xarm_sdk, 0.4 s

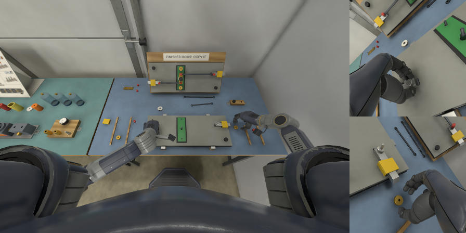R 411 -390 44, 0 0 -100, 87 50 0, 37, tips 15 21 124, 24 73 126, 7 73 125, -10 40 66, -22 39 59. L 359 107 54, 4 5 -100, -100 -3 -4, 15, tips 15 -30 125, 24 -59 125, 7 -60 126, -10 -43 56, -22 -42 51. Base. Head 0 60. Camera 99 -1 692, 50 0 -87, 0 -100 0
right.set_servo_cartesian([410.9, -389.8, 44.0, -179.8, 0.0, 120.0])
right.set_gripper_position(328)
right.move_thumb(14.6, 21.0, 124.0)
right.move_index(23.7, 73.1, 125.6)
right.move_middle(6.6, 73.1, 125.4)
right.move_ring(-9.8, 40.4, 66.0)
right.move_little(-21.7, 39.3, 59.2)
left.set_servo_cartesian([359.0, 107.0, 53.5, -177.8, 2.5, -88.3])
left.set_gripper_position(132)
left.move_thumb(14.7, -29.5, 124.6)
left.move_index(23.8, -59.3, 125.1)
left.move_middle(6.6, -59.6, 125.5)
left.move_ring(-10.3, -42.9, 56.1)
left.move_little(-22.3, -41.6, 50.6)
base.move(0.0, 0.0, 0.0)
head.move(0.0, 60.1)

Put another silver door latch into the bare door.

right.set_servo_cartesian([410.8, -389.8, 44.0, -179.8, 0.1, 120.0])
right.set_gripper_position(329)
right.move_thumb(14.7, 20.8, 124.1)
right.move_index(23.7, 73.2, 125.6)
right.move_middle(6.6, 73.2, 125.3)
right.move_ring(-9.9, 40.5, 65.5)
right.move_little(-21.5, 39.3, 59.2)
left.set_servo_cartesian([359.0, 107.1, 53.8, -177.8, 2.5, -88.3])
left.set_gripper_position(140)
left.move_thumb(14.7, -28.3, 124.7)
left.move_index(23.8, -61.3, 125.2)
left.move_middle(6.5, -61.7, 125.6)
left.move_ring(-10.6, -42.4, 55.7)
left.move_little(-21.7, -41.6, 51.0)
base.move(0.2, 0.1, 0.0)
head.move(0.1, 60.0)
